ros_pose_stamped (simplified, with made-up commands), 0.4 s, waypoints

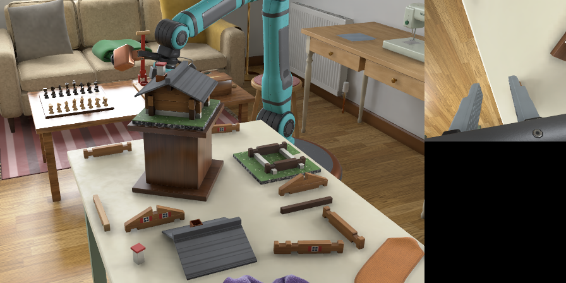R 655 -258 133, 16 -17 -97, 73 68 1, 36. Base. Camera 2043 437 713, -85 -31 -42, -35 94 0
pose: {position: {x: 0.6545, y: -0.2577, z: 0.1326}, orientation: {x: 0.398, y: 0.910, z: -0.044, w: 0.107}}
gripper: {position: 0.0362}
base: {forward: 0.0000, left: 0.0000, turn_left: 0.000}

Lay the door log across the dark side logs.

pose: {position: {x: 0.7960, y: -0.3539, z: 0.1145}, orientation: {x: 0.402, y: 0.915, z: -0.004, w: 0.007}}
